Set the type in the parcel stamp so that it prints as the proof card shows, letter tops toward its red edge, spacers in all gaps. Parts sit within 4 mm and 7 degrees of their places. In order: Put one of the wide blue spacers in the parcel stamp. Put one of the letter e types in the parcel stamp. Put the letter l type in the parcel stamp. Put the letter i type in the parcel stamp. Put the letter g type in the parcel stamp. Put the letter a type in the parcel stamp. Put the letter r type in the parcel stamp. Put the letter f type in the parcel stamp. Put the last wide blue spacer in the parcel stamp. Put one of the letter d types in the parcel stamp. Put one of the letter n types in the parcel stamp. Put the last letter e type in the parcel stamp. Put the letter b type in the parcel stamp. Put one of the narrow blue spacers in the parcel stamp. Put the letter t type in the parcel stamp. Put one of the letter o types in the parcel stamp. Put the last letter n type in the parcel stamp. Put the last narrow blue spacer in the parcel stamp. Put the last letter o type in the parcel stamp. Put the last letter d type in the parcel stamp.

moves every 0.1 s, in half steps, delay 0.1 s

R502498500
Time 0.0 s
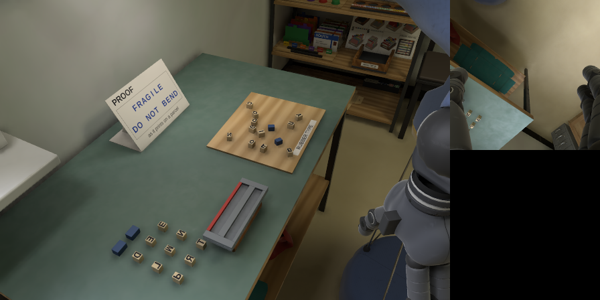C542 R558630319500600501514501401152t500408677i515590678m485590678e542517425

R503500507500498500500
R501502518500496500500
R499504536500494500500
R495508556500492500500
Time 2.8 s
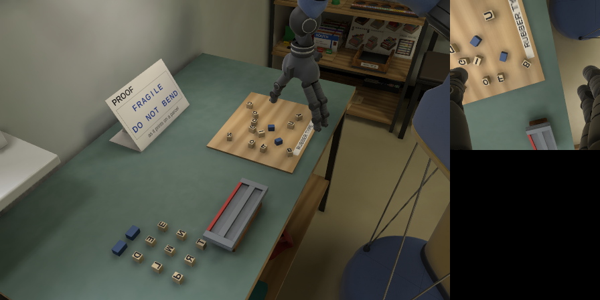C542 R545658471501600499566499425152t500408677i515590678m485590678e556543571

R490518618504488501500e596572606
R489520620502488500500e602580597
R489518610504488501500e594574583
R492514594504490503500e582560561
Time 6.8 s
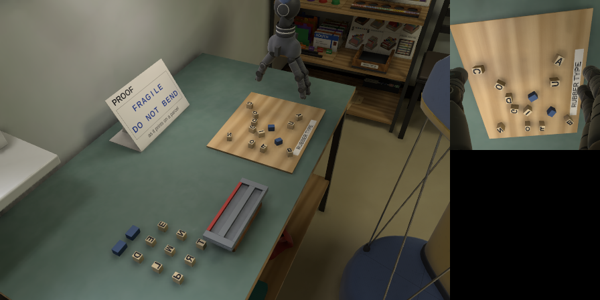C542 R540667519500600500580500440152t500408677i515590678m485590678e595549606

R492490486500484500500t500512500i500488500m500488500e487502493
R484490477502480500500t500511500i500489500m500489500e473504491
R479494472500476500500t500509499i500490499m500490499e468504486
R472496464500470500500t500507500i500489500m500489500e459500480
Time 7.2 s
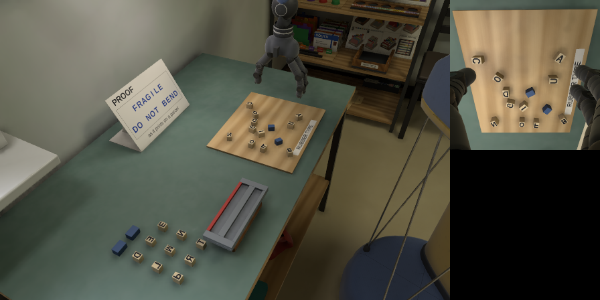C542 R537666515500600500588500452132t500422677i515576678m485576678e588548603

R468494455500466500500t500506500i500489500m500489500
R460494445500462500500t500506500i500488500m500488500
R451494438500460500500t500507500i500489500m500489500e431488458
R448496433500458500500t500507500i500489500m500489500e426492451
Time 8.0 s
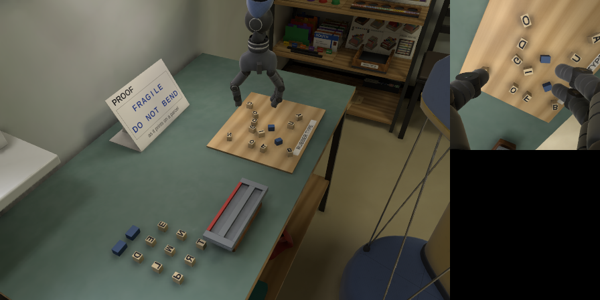C542 R516666490501600501600498509084t500441677i515547678m485547678e556539580

R444496430500458502500t500509500i500488500m500488500e437480433
R446496431500458500500t500509500i500488500m500488500e439478427
R446496431500460500500t500511500i500488500m500488500
R446496431500460502500t500512500i500487500m500487500
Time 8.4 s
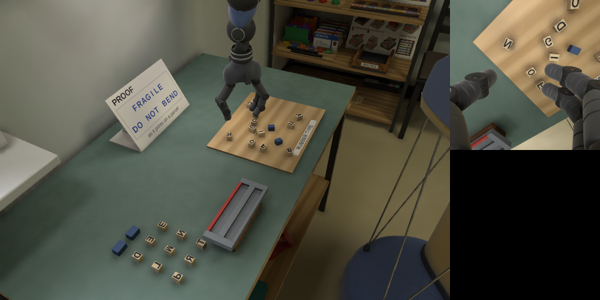C542 R503666475502600502592498539058t500452677i515533678m485533678e542534564

R446496431500458502500t500512500i500494500m500494500
R446496431500458502500t500513500i500494500m500494500
R444496430500458502500t500513500e455490424
R444496430500458502500t500505500i500498500m500498500e458488421
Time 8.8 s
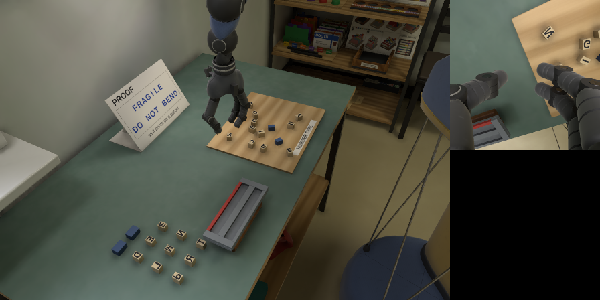C542 R493666463501600502578498563036t500466677i515525678m485525678e534532552

R446496431500458502500t500508497i500493498m500493498
R446496431500460502500t500505500i500499500m500499500
R446496431500460502500t500508498i500495498m500495498
R446498431500458502500t500514496i500490497m500491497
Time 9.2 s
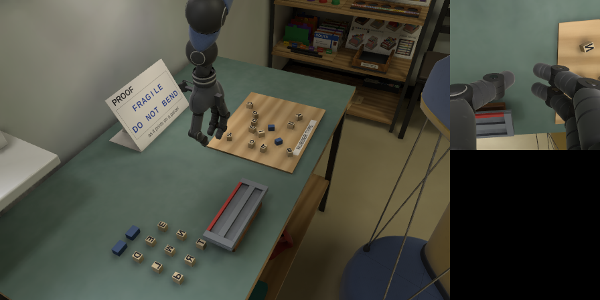C542 R479666446501600502552498586022t500476676i515520677m485520678e524530530

R446498431500458502500t500500501i500503501m500503501
R444496430500458502500t500495502i500506502e472496413
R444496430502458502500m500507502e472512421
R446498431502458502500e472532432
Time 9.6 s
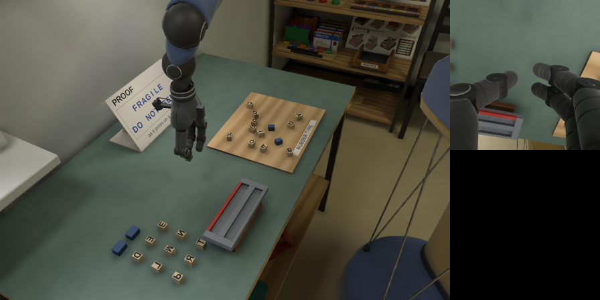C542 R468666433500600503526497596021t500477676i515521678m485521678e519529517

R448502433500460502500
R446502431500460502500
R446506431500458502500
R446510429500458502500
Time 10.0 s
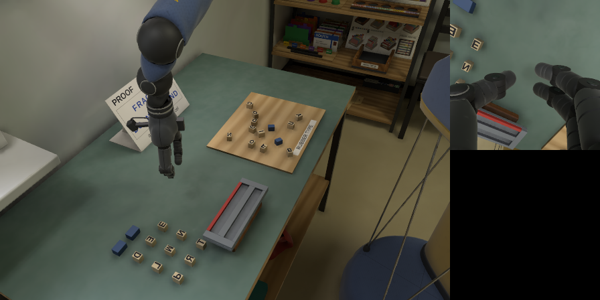C542 R456667419500600503496497600024t500476676i515522678m485523678e514532500

R446512433502458502500e486528416
R447518435502458502500e484546422
R449524435500460502500
R454532442500464502500
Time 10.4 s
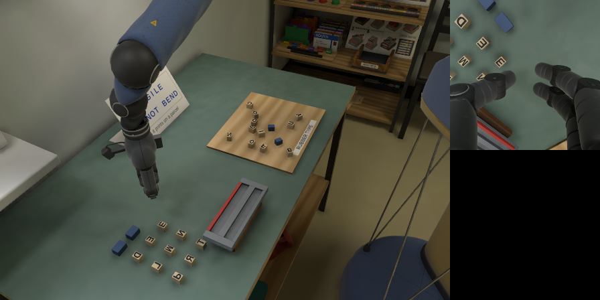C542 R444671404499600503465497594024t500476676i515523678m485523678e511538482

R461538450499468504500
R471540460499472504500
R479540472499478504500
R487534481500484502500
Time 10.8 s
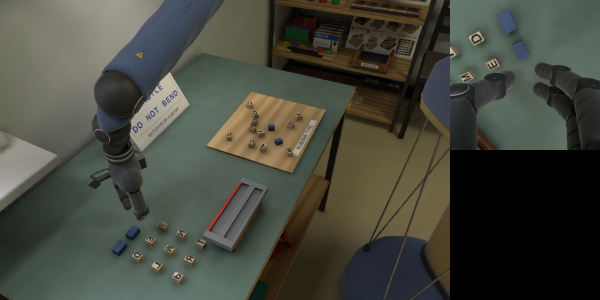C542 R435679394498600502444497583024t500476676i515523678m485523678e509545466

R494532489500488502500
R497524493
R498516498
hold
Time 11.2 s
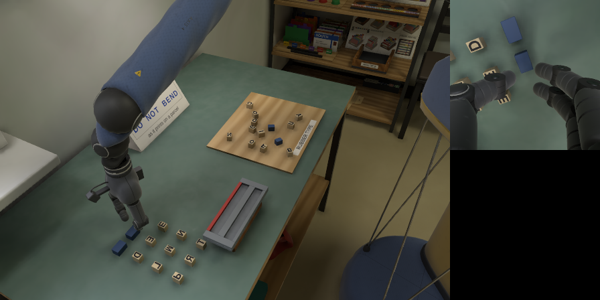C542 R433686392497600502439497579024t500476676i515523678m485523678e509550461

hold
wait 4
R504498499
hold
R504498501
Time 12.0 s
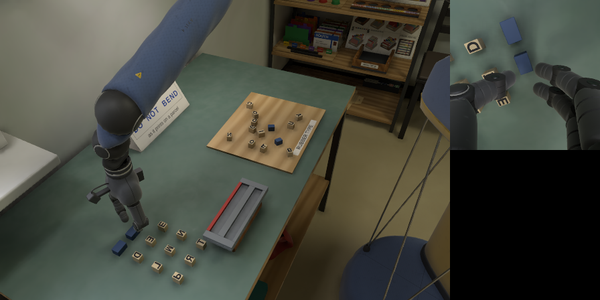C542 R433687392497600501439497579024t500476676i515523678m485523678e509551461

hold
hold
hold
R499510496
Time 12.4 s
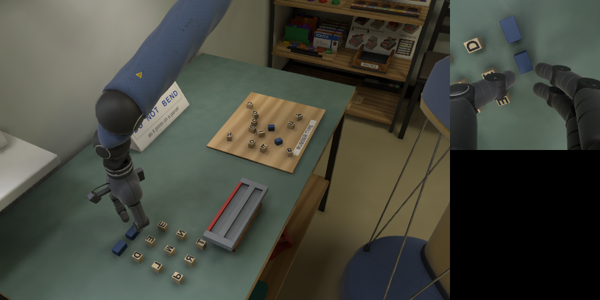C542 R434687393497600501439497579024t500476676i515523678m485523678e509551461

R496522491
R497526493
R499522496
R502516498
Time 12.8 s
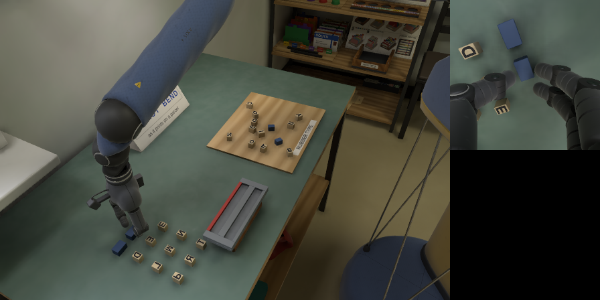C542 R433692392497600502439497579024t500476676i515523678m485523678e509554459

R504510499
hold
hold
hold
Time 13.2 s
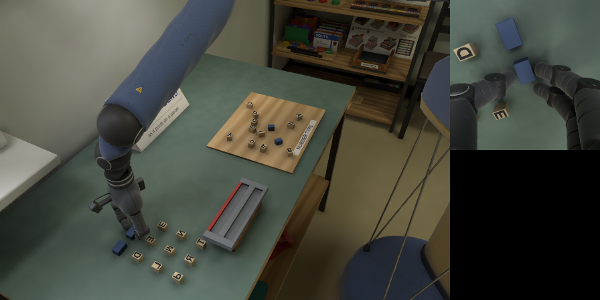C542 R433694392497600502439497579024t500476676i515523678m485523678e508556459

Rt500504500i500495500m500495500
hold
R502498500t500505500i500495500m500495500
Rt500505500i500496500m500495500
R502498498t500503499i500497499m500497499
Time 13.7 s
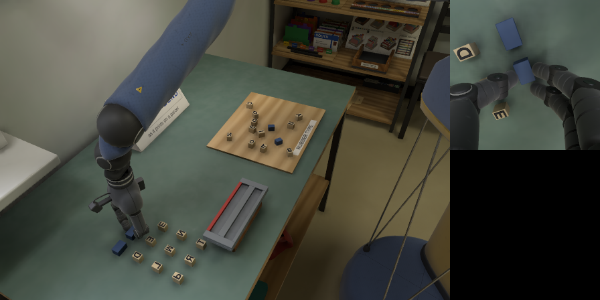C542 R433694392497600501439497579016t500480677i515519679m485518678e508556459

Rt500506497i500493497m500495498
Rt500510496i500490496m500494497
hold
R502494498t500510496i500489496m500496498
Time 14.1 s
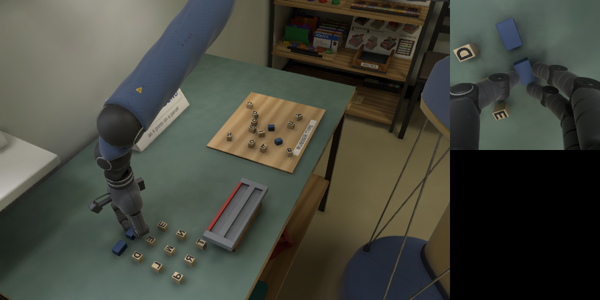C542 R433694392497600501439497579011t500482676i515519678m485512676e508556459

R502486500t500509497i500488496
R502476500m500498500
R502466498i500487496
R504456499
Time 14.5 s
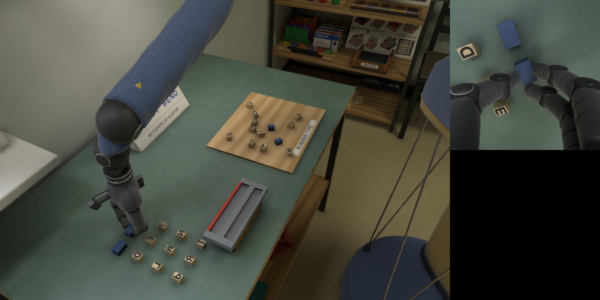C542 R433690392497600501439497579009t500483676i515519678m485509675e509554460

R504448499500500498500
R504436499
R507420497499502496500
R529416495499502496500
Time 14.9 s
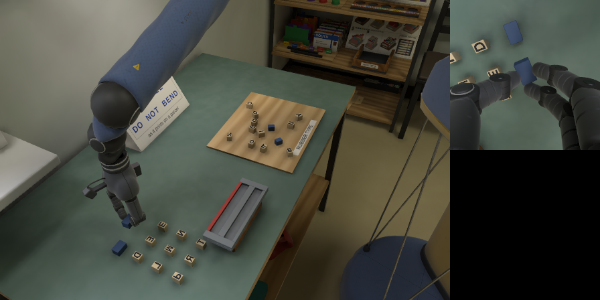C542 R433677391498600501439498579009t500483676i515519679m485509675e510545461

R567436492499502494500
R596462490499502494500
R611484487497502493500i500486495m500498499
R619498486497502493500
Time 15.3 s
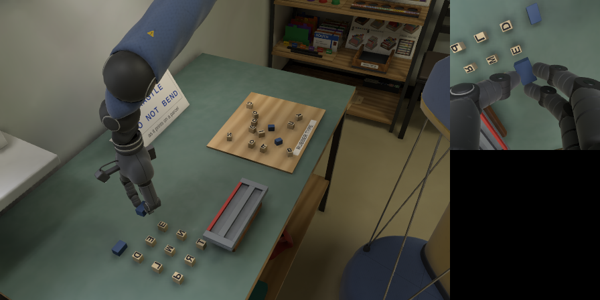C542 R448668390501600500440501580009t500483676i515519679m485509675e511536468

R621500486497502493500
R621500484498502491500
R614500487498502491500
R602504487499502494500
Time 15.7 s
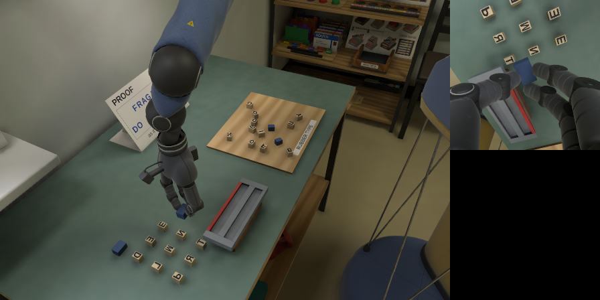C542 R473668387505600498441505581009t500482676i515519679m485509675e512534479

R581508489499502496500
R558514493
R533516496
R515512497
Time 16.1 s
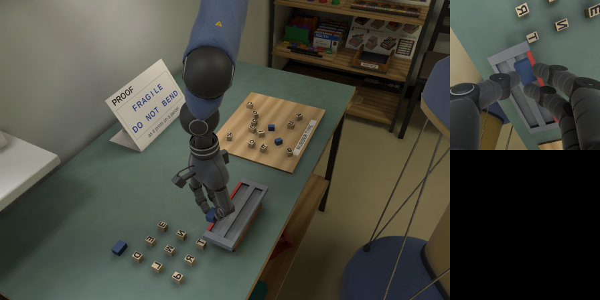C542 R488671386506600497442506582009t500482676i515519679m485509675e511535483

R505504497500500498500
R502498498
hold
hold
R504516501496500497500
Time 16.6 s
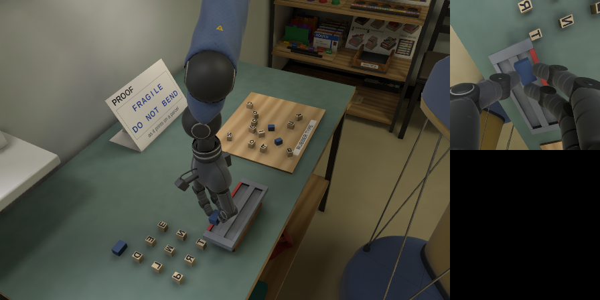C542 R489671385507600497442507582009t500482676i515519679m485509675e511536482

R504532501495500495500
R502530502
R500516498498500500500
R500508498
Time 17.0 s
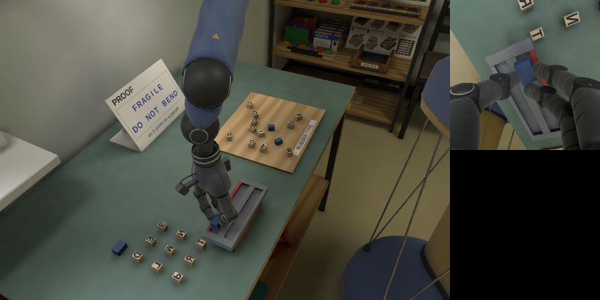C542 R489677386510599495443510581009t500482676i515519679m485509675e510540484

R502508498
R500506500
R500506500
R500504498503500507500
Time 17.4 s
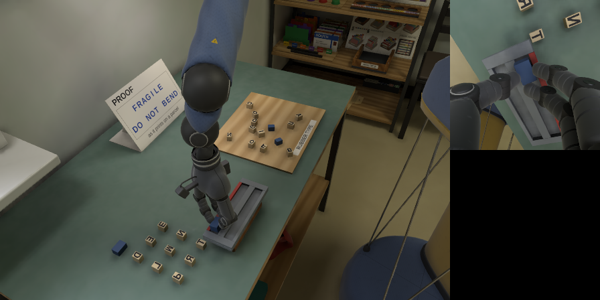C542 R489679386510599494443510581009t500482676i515519679m485509675e510542484

R505502497506500513500
R507502495507500516500
R507502495508500514500
hold
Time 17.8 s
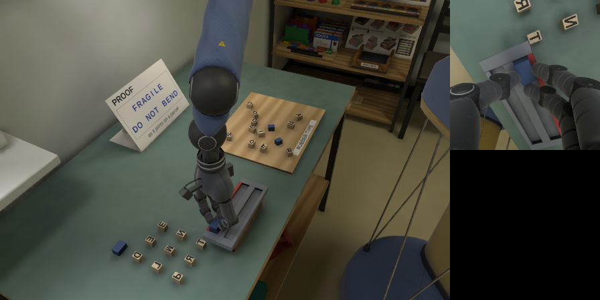C542 R489680386502600497442503582009t500482676i515518678m485508675e510541481

R503498496502500502500
hold
hold
Rt500507498i500490497
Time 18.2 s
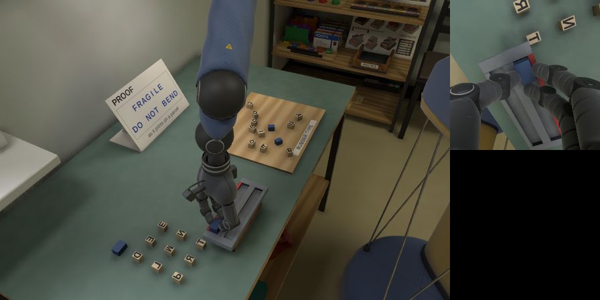C542 R489680385499600499442500582009t500482676i515518678m485508675e510540479

Rt500502499i500496499m500499500
Rt500499500i500501500m500501500
Rt500498500i500502500m500503500
Rt500497500i500503500m500504500
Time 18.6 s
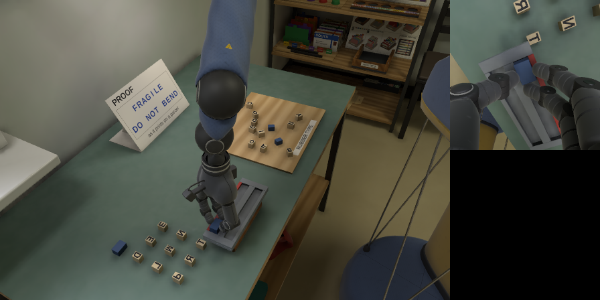C542 R489680385499600499442500581011t500480676i515519679m485509675e510540479

hold
Ri500502500
Ri500502500
Ri500502500
R502494498t500500499
R502486498
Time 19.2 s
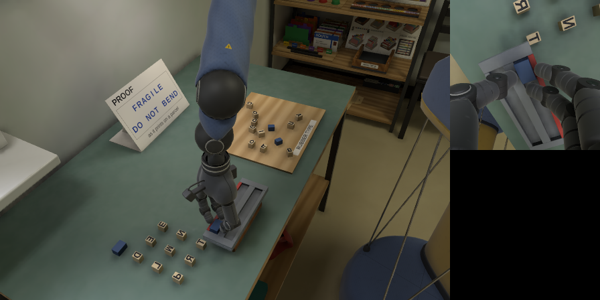C542 R489680385499600499442500582017t500478676i515522678m485512675e510540479

R502472498t500501500i500499500m500504501
R500464500t500500501m500506502
R484466499502500500500t500499501m500507502e505478495
R464474497i500499500m500505502
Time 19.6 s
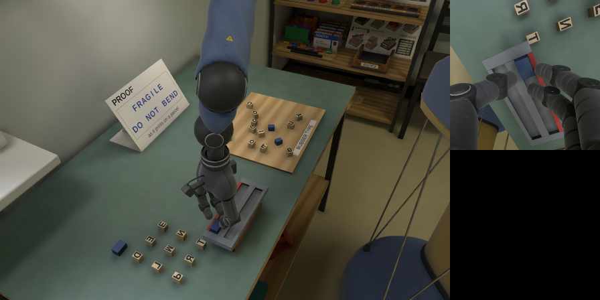C542 R489675385499600499442500582018t500479676i515522678m485515676e511537480

R438484496502498500500
R415494498502498502500m500502501
R397502497502496502500
R389510495502496502500
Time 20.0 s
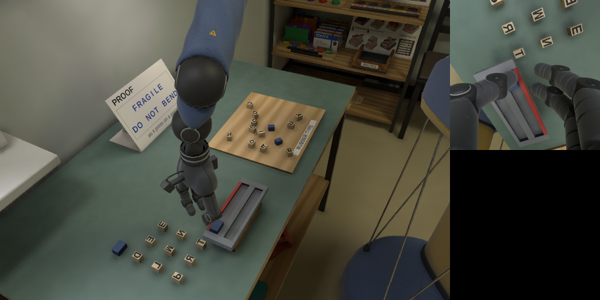C542 R473672385499600501441499581021t500478677i515521678m485520678e511536474

R393524498502496502500
R403536498
R431544499501498504500
R458548498
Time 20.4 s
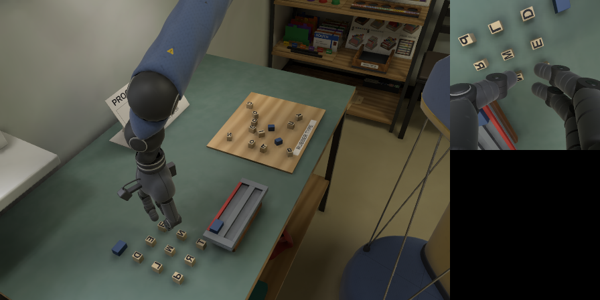C542 R453677385499600501439498579021t500478677i515521678m485521678e510542467

R482538499
R496526497
R502510498
hold
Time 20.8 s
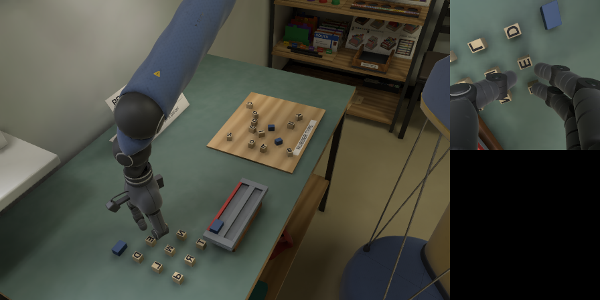C542 R447686385498600502439497579021t500478677i515521678m485521678e509548462

hold
R497510495t500498500i500501500m500502500
R493524493
R495528493
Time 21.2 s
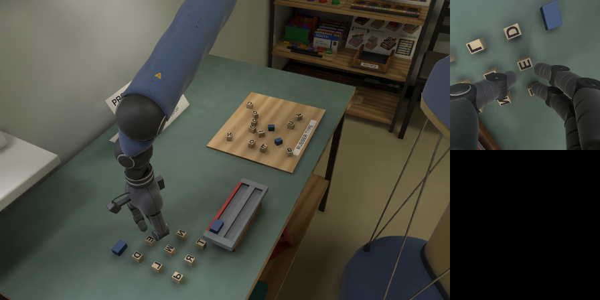C542 R446688384497600502439497579022t500477677i515522678m485522678e509551461

R498524498i500501500
R502516500
R504510501
hold
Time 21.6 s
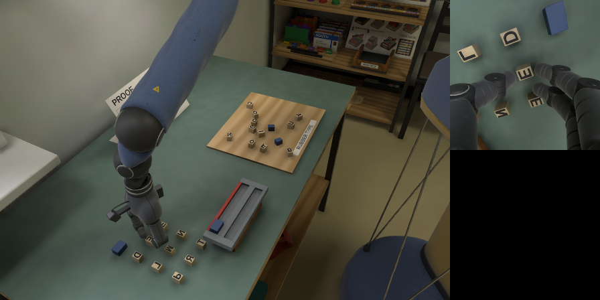C542 R446693384497600502439497579024t500476677i515523678m485522678e509554460

hold
hold
Rt500505500i500494500m500495500
R502498498
Rt500505500i500494500m500495500
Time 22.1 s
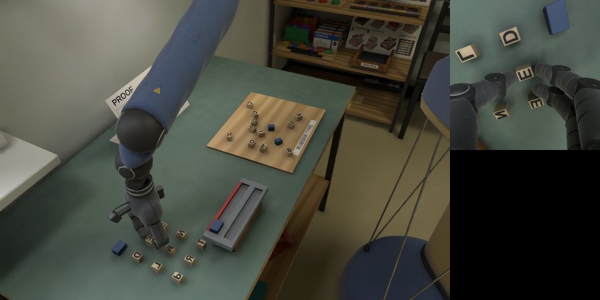C542 R446693384497600502439497579022t500477677i515522678m485522678e508554460

Rt500501499i500498499m500499499
Rt500505498i500495498m500497499
Rt500510496i500492496m500494497
R502494498t500511496i500491497m500493498
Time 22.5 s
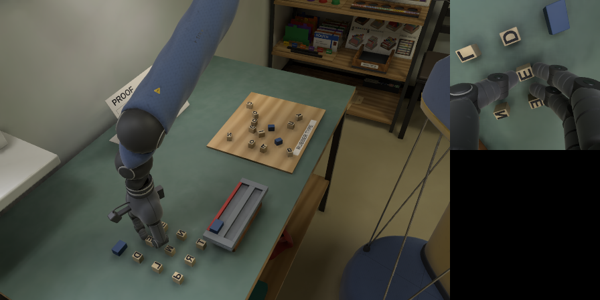C542 R446693384497600502439497579015t500480676i515519678m485517677e508554460

R502486498t500510496i500489496m500494498
R502476498
R502466498t500508497i500487496
R504456499
